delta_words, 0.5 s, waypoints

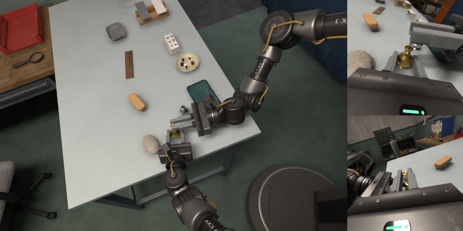R -84 649 301, -99 7 -15, -15 2 99, 14. L -89 719 300, -6 34 94, 100 0 6, 38. Camera 1596, -12 88 46, 99 13 0

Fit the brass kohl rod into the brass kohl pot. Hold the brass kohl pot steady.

R down 13 close 4 L right 0 tipaway 0 close 6
